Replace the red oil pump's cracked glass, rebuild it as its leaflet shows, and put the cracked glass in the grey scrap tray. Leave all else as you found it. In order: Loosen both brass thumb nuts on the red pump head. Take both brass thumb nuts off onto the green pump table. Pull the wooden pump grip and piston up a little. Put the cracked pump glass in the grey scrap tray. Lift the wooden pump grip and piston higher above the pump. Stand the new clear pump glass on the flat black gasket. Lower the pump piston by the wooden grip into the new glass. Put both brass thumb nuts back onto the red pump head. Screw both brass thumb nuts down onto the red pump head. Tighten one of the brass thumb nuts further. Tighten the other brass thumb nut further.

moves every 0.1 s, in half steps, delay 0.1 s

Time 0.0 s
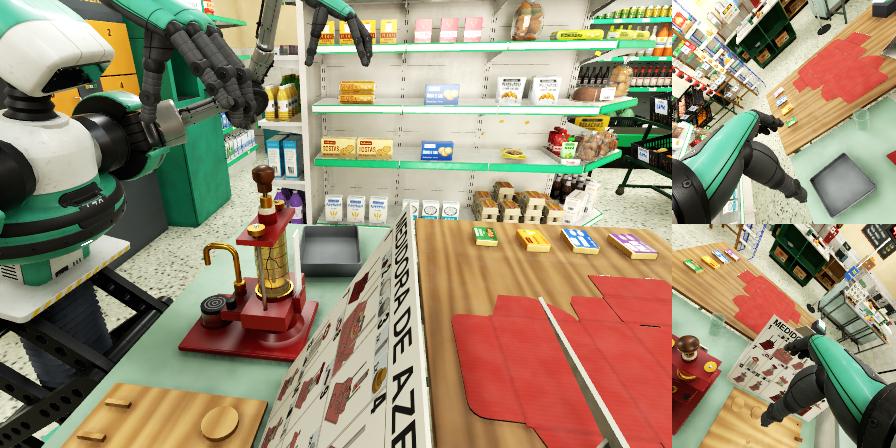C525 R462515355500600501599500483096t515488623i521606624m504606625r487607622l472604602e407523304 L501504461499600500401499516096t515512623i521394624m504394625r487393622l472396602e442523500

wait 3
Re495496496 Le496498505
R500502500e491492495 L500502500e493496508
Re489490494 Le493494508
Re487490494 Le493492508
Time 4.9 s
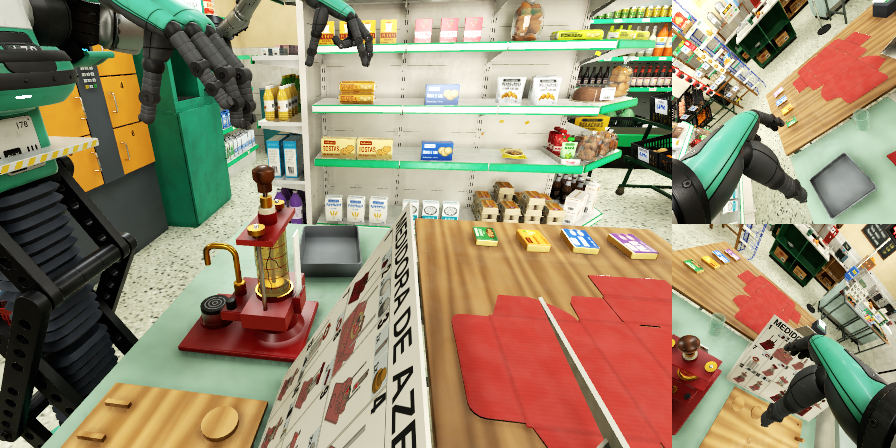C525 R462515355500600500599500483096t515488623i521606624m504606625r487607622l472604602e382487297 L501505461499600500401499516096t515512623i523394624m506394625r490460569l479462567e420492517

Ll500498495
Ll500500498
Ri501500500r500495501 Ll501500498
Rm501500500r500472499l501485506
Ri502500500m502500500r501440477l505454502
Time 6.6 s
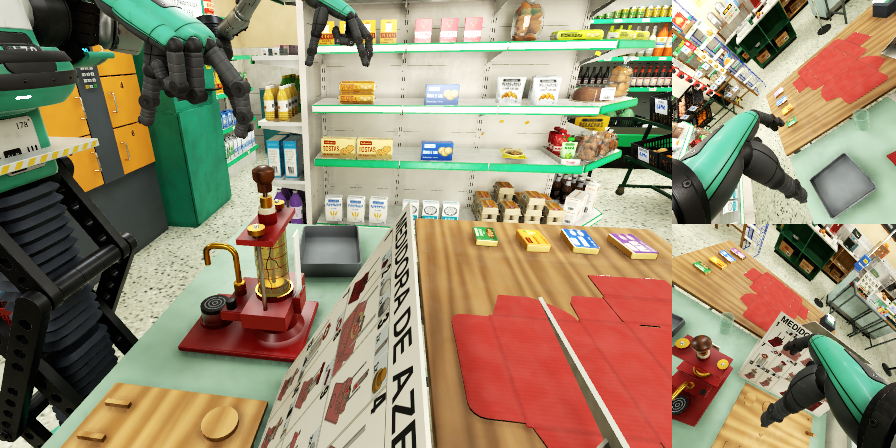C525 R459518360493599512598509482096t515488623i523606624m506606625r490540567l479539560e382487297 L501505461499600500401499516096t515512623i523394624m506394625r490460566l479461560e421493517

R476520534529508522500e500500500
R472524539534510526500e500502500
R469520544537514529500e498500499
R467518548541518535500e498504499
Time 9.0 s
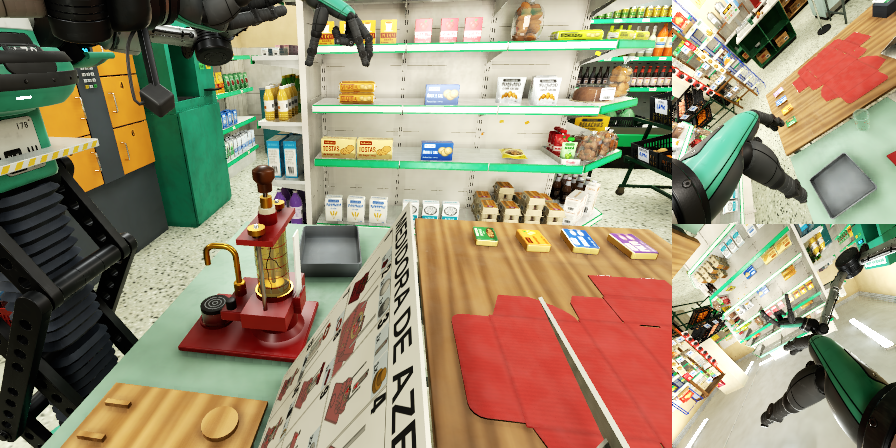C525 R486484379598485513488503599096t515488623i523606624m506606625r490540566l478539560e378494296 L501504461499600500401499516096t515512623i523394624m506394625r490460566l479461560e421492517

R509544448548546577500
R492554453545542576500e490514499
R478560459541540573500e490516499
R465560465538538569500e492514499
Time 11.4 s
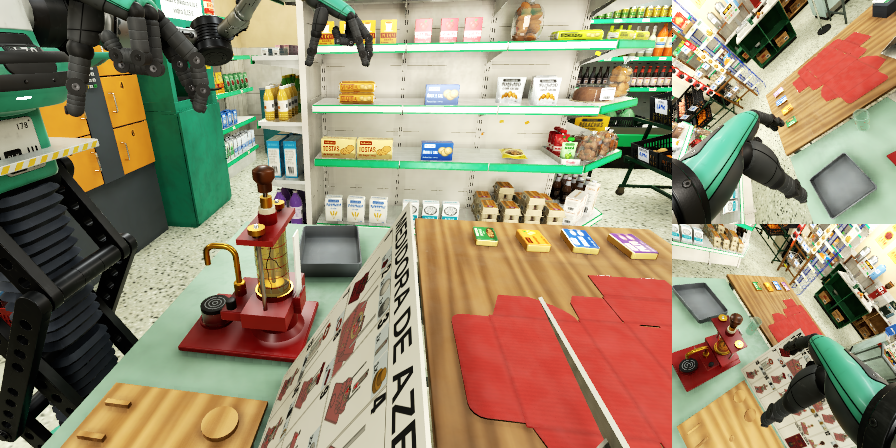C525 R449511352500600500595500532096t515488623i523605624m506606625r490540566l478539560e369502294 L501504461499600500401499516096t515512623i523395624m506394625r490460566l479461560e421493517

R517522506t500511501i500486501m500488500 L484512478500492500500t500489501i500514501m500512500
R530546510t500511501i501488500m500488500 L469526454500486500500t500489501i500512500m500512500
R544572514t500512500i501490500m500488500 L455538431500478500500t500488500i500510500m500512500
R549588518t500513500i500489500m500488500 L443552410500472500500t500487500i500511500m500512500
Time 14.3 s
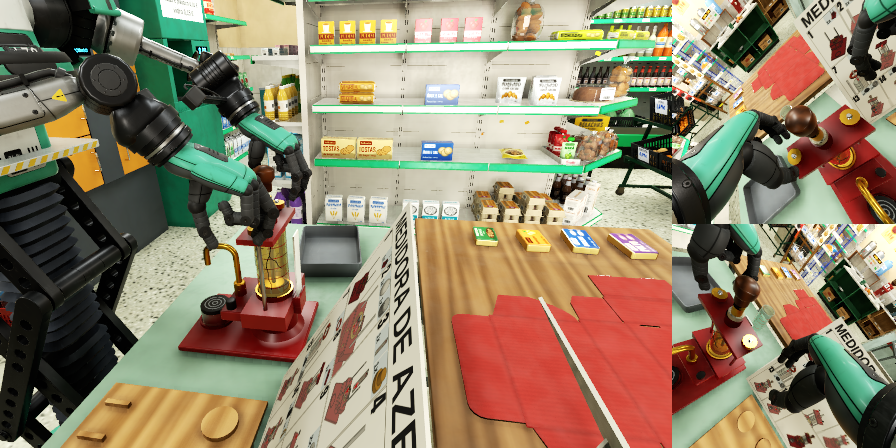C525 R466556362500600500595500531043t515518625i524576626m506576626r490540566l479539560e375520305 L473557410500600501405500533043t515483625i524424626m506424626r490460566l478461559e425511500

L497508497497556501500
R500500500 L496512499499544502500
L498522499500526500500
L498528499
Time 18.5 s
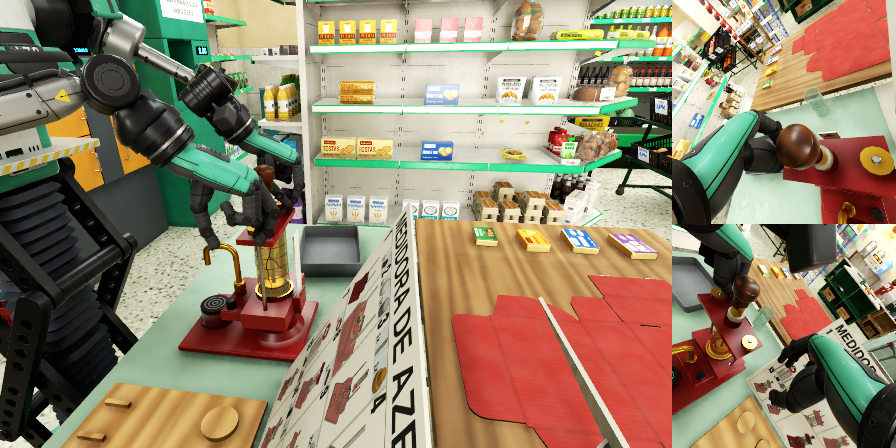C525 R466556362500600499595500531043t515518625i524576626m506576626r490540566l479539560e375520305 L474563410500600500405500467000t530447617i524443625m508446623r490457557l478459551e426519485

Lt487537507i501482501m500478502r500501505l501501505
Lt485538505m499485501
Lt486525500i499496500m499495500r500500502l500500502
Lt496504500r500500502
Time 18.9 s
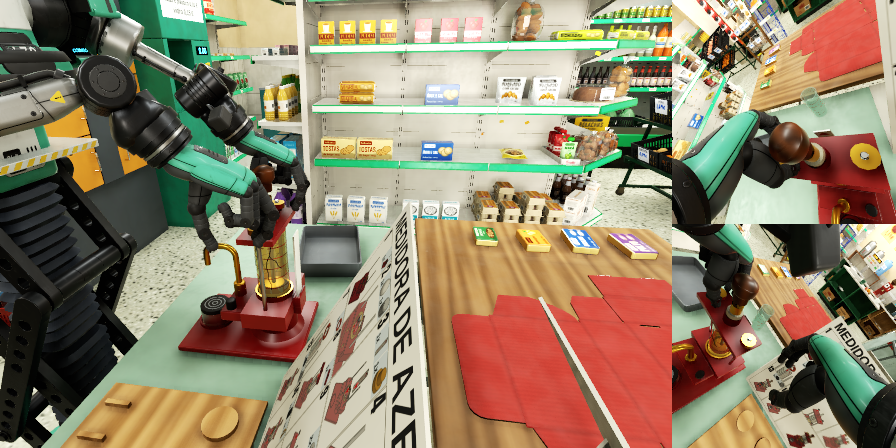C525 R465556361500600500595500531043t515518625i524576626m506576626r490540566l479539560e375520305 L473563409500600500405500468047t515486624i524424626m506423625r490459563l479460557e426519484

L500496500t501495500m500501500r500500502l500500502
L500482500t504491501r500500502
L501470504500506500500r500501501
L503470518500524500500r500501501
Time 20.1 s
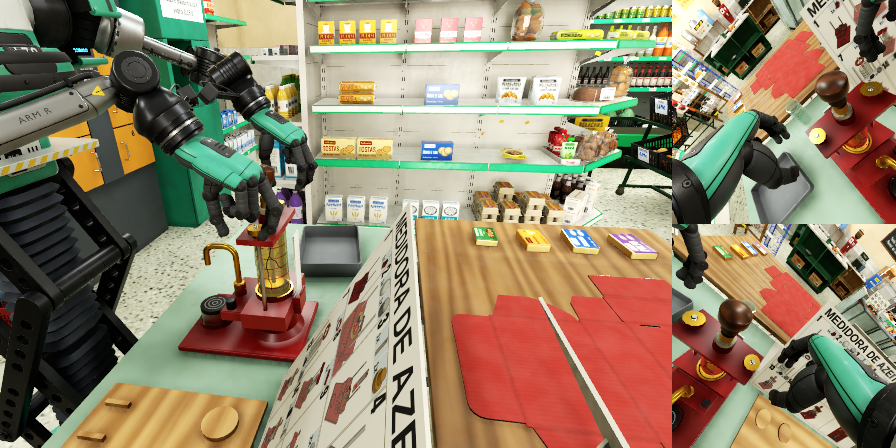C525 R467557372500600501599501483044t515518625i524576626m506576626r490540566l479539560e384529319 L475557426500600500409500541044t515483625i523424626m506423625r490460566l478461559e417507516

R507502542498560499500 L505498529499538502500
R506506538498554499500 L503498516498520499500
R503514530500544500500 L502500507
R501522517500526500500
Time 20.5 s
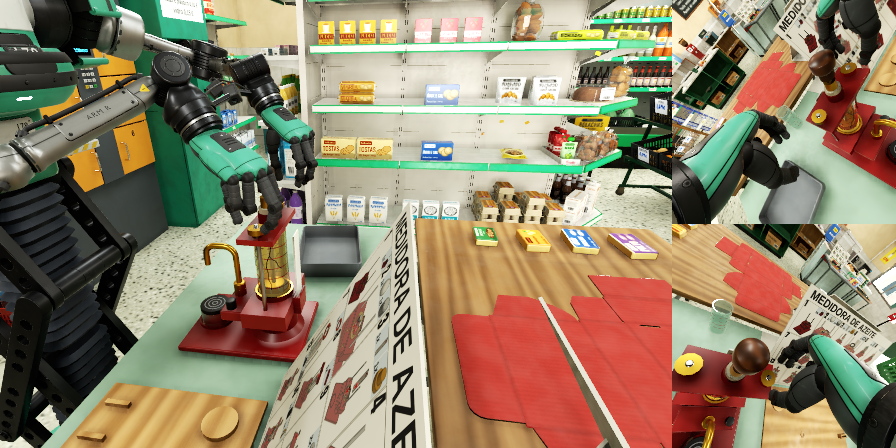C525 R468558380500600500584500446044t515518625i524576626m506576626r490540566l479539560e392533334 L476557431500600500420500561044t515483625i523424626m506423625r490460566l478461559e414505520

R500528506
R500518500
hold
R500500500
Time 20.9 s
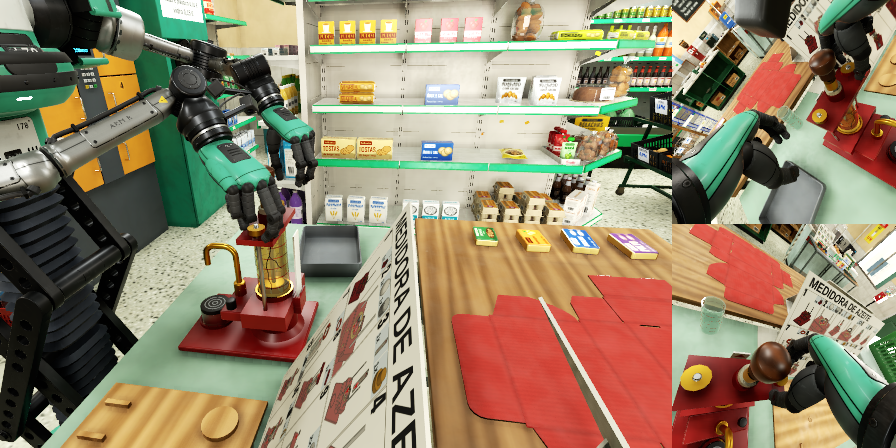C525 R468562381500600500580500439044t515518625i524576626m506576626r490540566l479539560e392534336 L476557431500600500420500560044t515483625i523424626m506423625r490460566l478461559e414505520

hold
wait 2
R498500499499502502500t500505500i500496500m500496500
Rt500511500i500490500m500491500
R500500500500500500500t500514500i500487500m500487500
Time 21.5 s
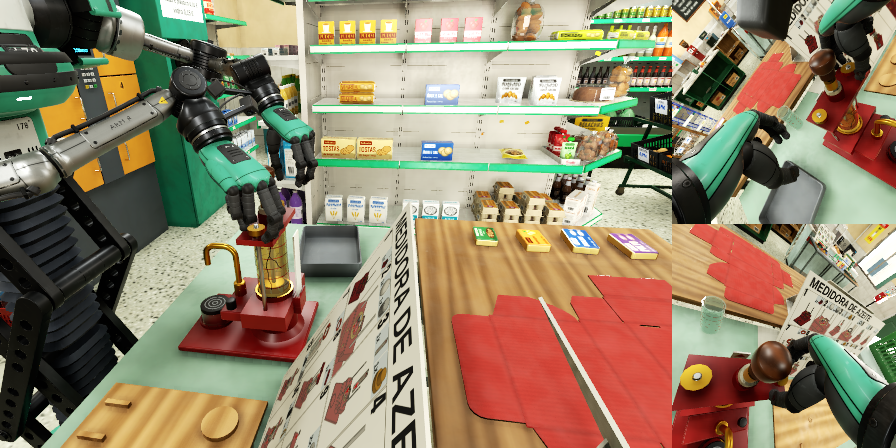C525 R468563381499600500579500439039t515520625i524574626m506574626r490540566l479539560e392534336 L476557431500600500420500560044t515483625i523424626m506423625r490460566l478461559e414505520

Rt500512500i499487500m500487500
Rt500502499i499499499m500499499
Rt502516494i498495497m500497496r500500499l500500499
Rt504534484i497485493m499488492r500500497l500500497
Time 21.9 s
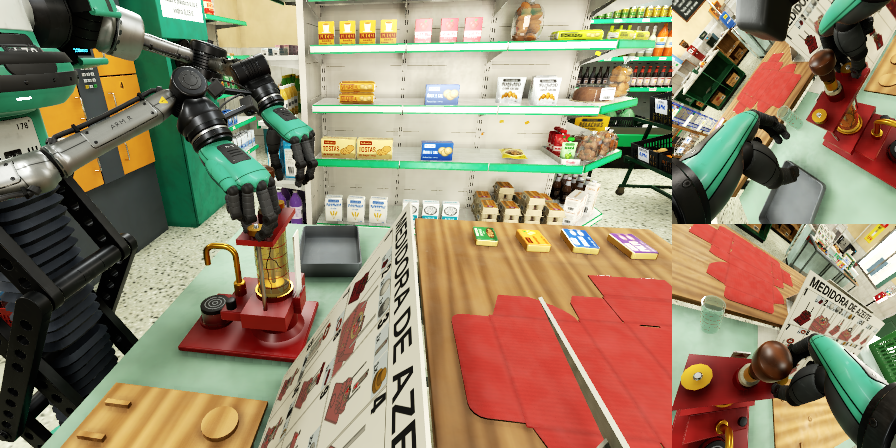C525 R468563382500600500579500439022t515527625i524565626m506564625r490540566l479539560e392535336 L476557431500600500420500560044t515483625i523424626m506423625r490460566l478461559e414505520

Rt507547473i497477490m499480489l501500497
Rt506545474i497477490m499482491r500500497
Rt507545474i497474489m499481491r500500497l501501498
R503498499500498500500l501500498
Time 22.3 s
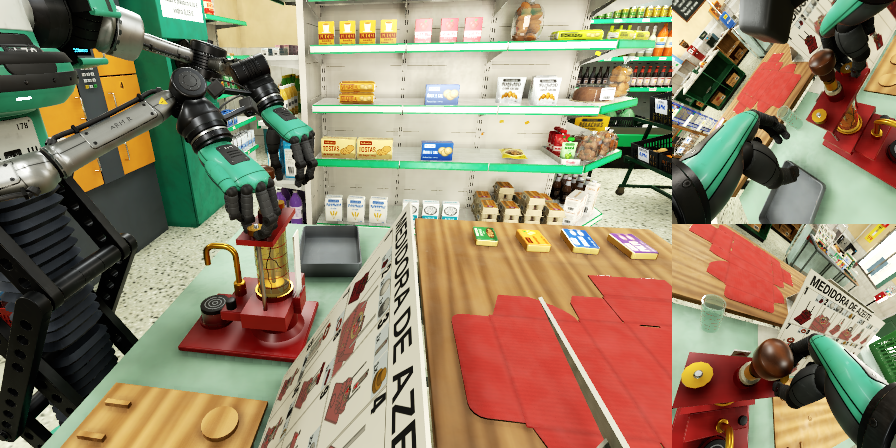C525 R468563382500600500579500439017t515531623i522564625m506562623r490540563l479540557e391535336 L476557431500600500420500560044t515483625i523424626m506423625r490460566l478461559e414505520

R503498497500484500500t507545474r500500497l500500498
R503498497500470500500r500500497l500500498
R503498497500458500500
R504498499501452498500t504545474r500501497l500501498e487484456
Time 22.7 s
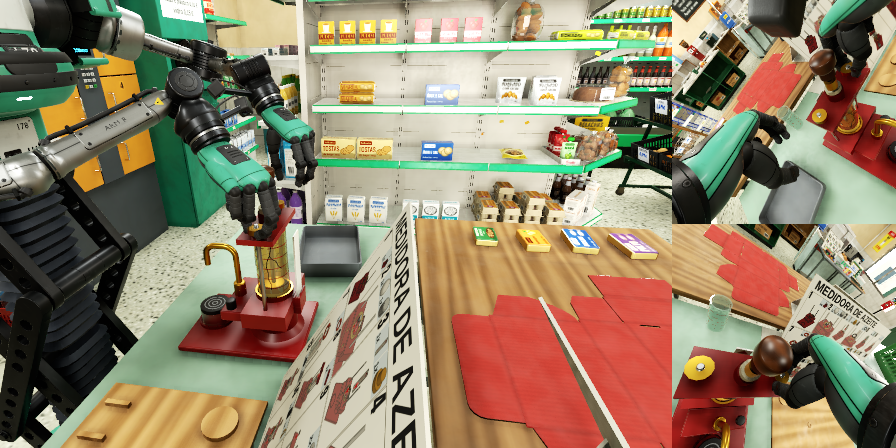C525 R468563381499600500587501451017t517530624i520565625m506561623r490540559l479540554e390534332 L476557431500600500420500560044t515483625i523424626m506423625r490460566l478461559e414505520

R506498500501450498500
R506498502501448498500m500485492l500501498
R506498502500446500500t498546473i500473488m500486493r500501499
R507498504500446500500t495546473l500501499
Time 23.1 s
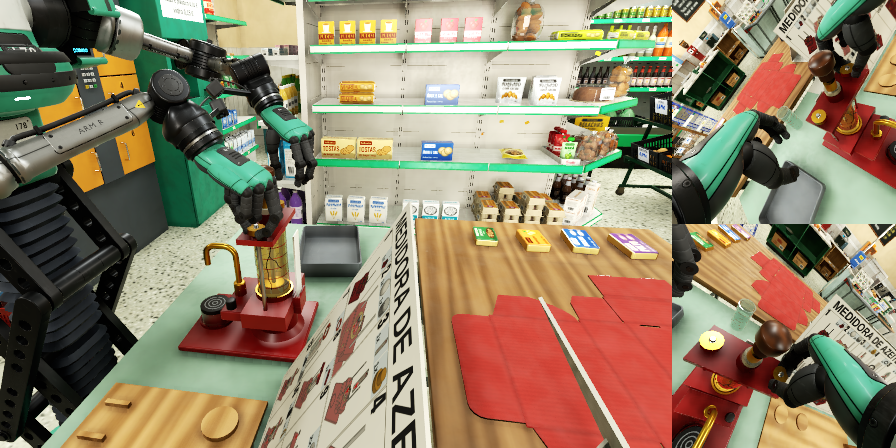C525 R468563381499600499599501484015t525531624i520565625m506557622r490541557l478541552e386530323 L476557430500600500420500560044t515483625i523424626m506423625r490460566l478461559e414505520

R506498506501448498500t491545474i498473489m499489494r500502499
R506498508503448499500i492479492
R506498506503454499500
R506498506501464498500t489545474i496475489m500490495r499501500
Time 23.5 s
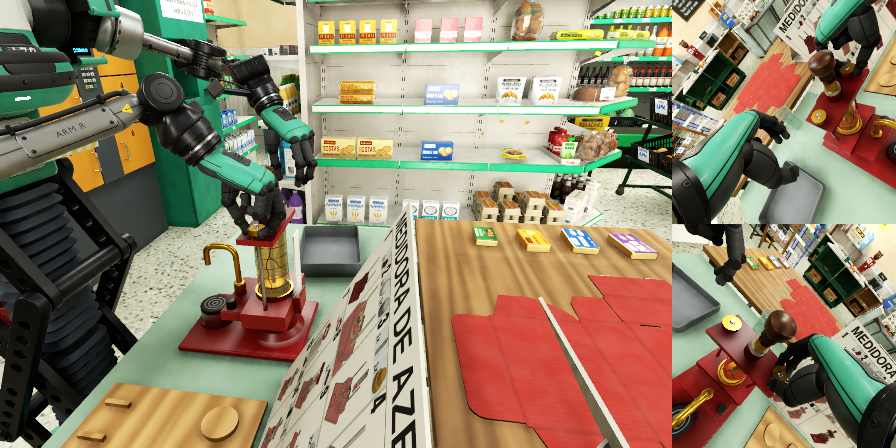C525 R469563381499600500598501519013t527531623i524564625m505556622r490543556l478542551e385527317 L476557430500600500420500560044t515483625i523424626m506423625r490460566l478461559e414505520

R506498506501478498500
Rt489545474m500489494
Ri501471487
hold
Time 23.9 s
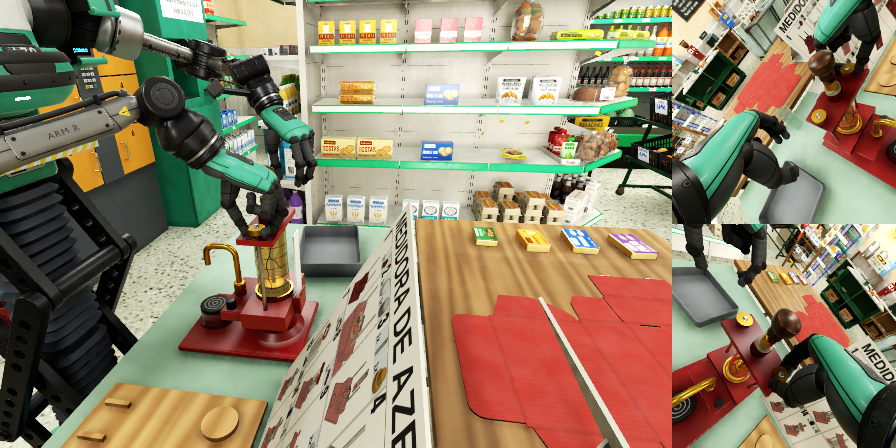C525 R468563381499600500595500531017t517530624i517564625m505559623r490543556l478542551e384526316 L476557431500600500420500560044t515483625i523424626m506423625r490460566l478461559e414505520

Rt499545474i501474488m500483491
Rt510541478i497481492m499481490
Rt511521493i497493497m498489495
Rt498475512i500505502m498503501
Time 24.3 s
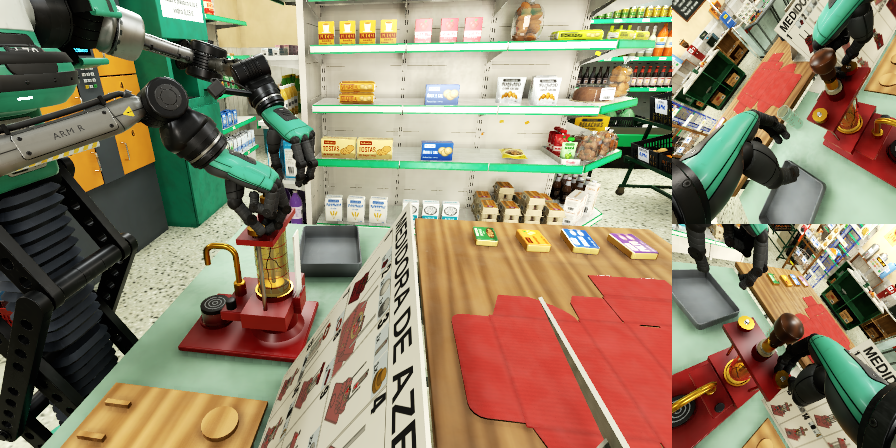C525 R470563383500600500595500532000t505564607i524553622m510556621r490543556l478542551e385527317 L477558431500600499420500560044t515483625i523424626m506423625r490460566l478461559e414505520

Rt497469513i501508502m497506502
Rt499471512i501506502m499507502
Rt501482505i500504500m500505501
Rt501490503i500502500m500504501
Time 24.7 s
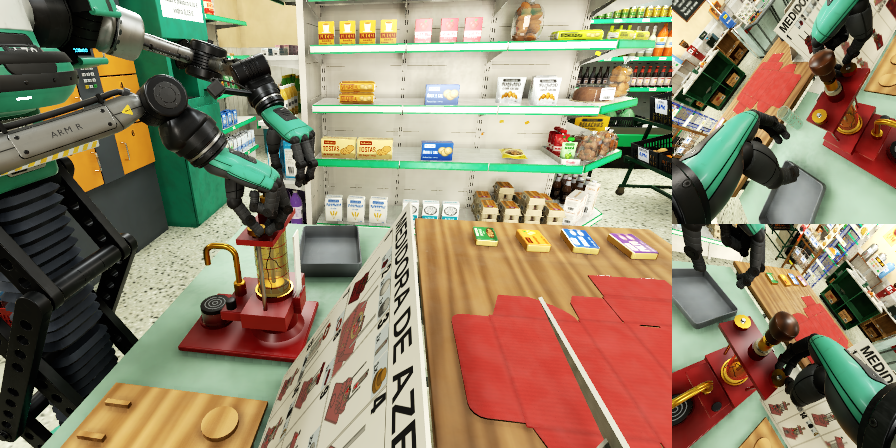C525 R469562381500600500595500531011t500536620i525562625m506562624r490543556l478542551e385526316 L476557430500600500420500560044t515483625i523424626m506423625r490460566l478461559e414505520

Rt505488502i500509500m500509501r500499502l500499501
Rt509490503i499511501m500509501r500498506l501498505
Rt510492502i499508501m500506501r500499504l500499503
Rt508497501i499502500r501497504l501499505
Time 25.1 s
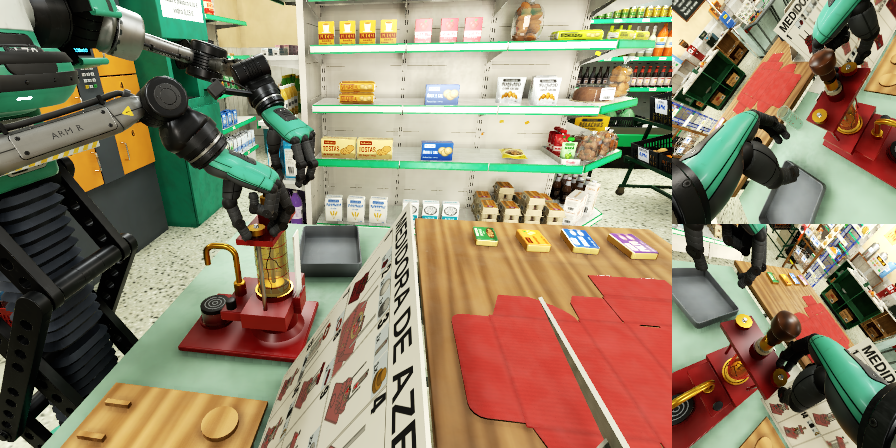C525 R469563382500600500595500532034t508523623i524572625m507571625r490541560l478540554e385526317 L476557431500600500420500560044t515483625i523424626m506423625r490460566l478461559e414505520

Rr500498504l501499504
Rt503500500i500499500
R500498500504506501500r500500502l500500502 L498500493497496501500t500495500i500505500m500505500
R498498499512522502500r500501502l500500501 L497500478492486504500
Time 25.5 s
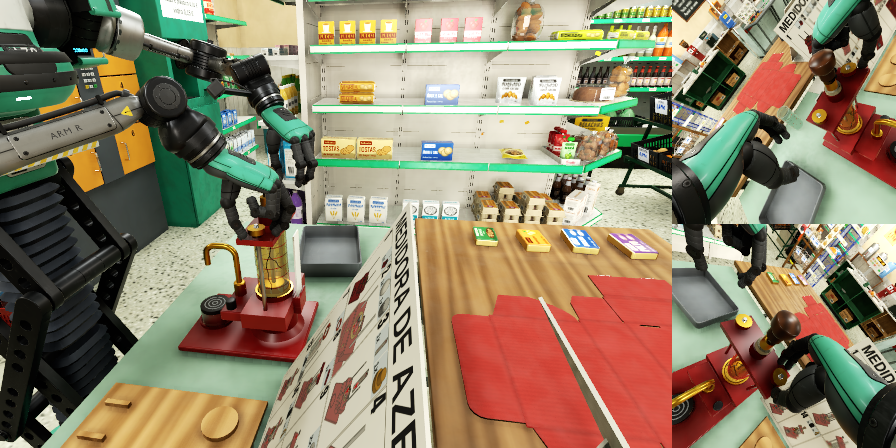C525 R469563381500600500595500531036t514521624i524572625m507572625r490539564l479539558e384526317 L476557431500600500420500560044t515483625i523424626m506423625r490460566l478461559e414505520

R496496499520538502500l500500501 L493502458485472508500t500499500i500501500m500501500
R494494498527550502500 L488502439480458510500t500493498i500504499m500503499
R494496498528552503500 L485504430475450511500t500499500i500501500m500501500
R495498496525546502500e481516506 L487508430475448511500t500494499i500504500m500503500
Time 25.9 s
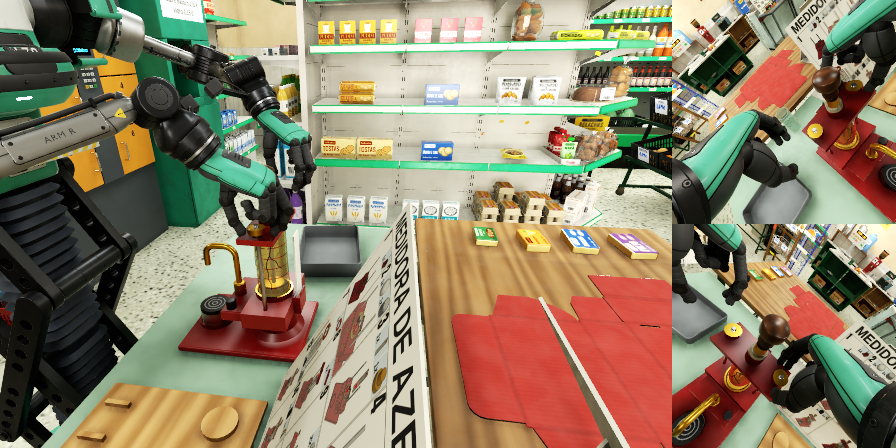C525 R469562382501599516600499503036t515521624i524572625m507572625r490540566l479539560e380531318 L474558421496599487409501540033t515477624i523429625m506428625r490460566l478461559e417511513

R497498497516534501500 L488514446479456508500t501489498i500506499m500505499r500500497l500500498
R498498499 L494520468488476504500t500502500i500499500m500500501r500500501l500500501
R501500490502504501500t500504500i500496500m500496500 L499524479t500504501i500499500m500499501r500500501
R507500466t501505500i499497500m500497500 L506516468t500501500i500501500m500501500r500500501l501500501
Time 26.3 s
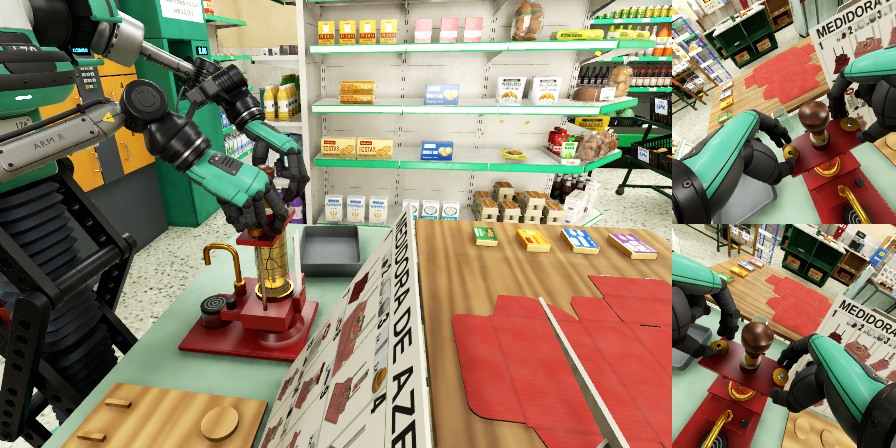C525 R468561382504597525599500484036t515521624i524572625m507572625r490540566l479539560e378532318 L472561411495597474401500516026t516472623i523432625m506431625r490460565l478461559e418517507

R501502458t500500501i500499500m500499500 L499506464t500493499i500505500m500504499r500499498l501500498
R479502474t500501500i500499500m500498500 L481500481t500491498i500505499r500500497e505502491
R472500514t501511498i500493499m499493498r500500498l500500498 L474500517t499502501i500498501m500500501r500500501l500500501e489492526
R488498563t500504500i500499500m500498500r500500501l501500500 L487498565e475480557
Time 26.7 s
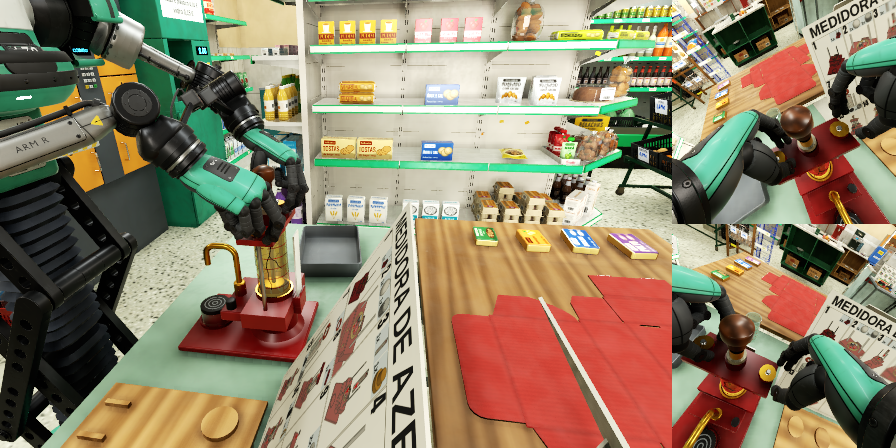C525 R466562376504597525599500483029t515524624i524569625m507569625r490540566l479539560e375531315 L471563406495597475401499517019t515469623i523436625m506433624r490460564l479461558e419518505

R512498580t500499500m500501500r500500501 L512498580
R529500560r500500501l500500501 L531502554m499506498
R528498505 L530500499i499505499m500502499
R509498440m500499500 L512498439
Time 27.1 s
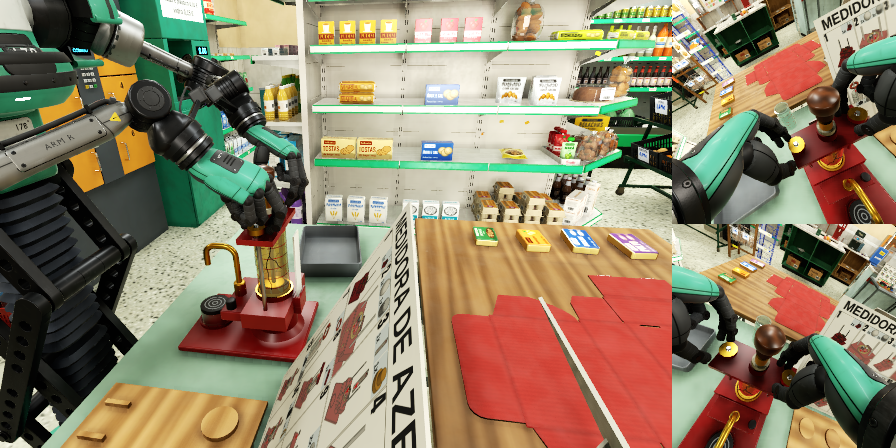C525 R470562387504597525599501484028t515526624i524569625m506569625r490540566l479539560e381533322 L474563417495597474401500517028t514474624i524431626m506432625r490460566l479461560e417515510

R485500417 L484498419
R468500443t497501500 L465498446t503499500
R470500503t497503500e485498489 L470500503t506495500
R489500566e520512530 L491500565t502498500m500499500
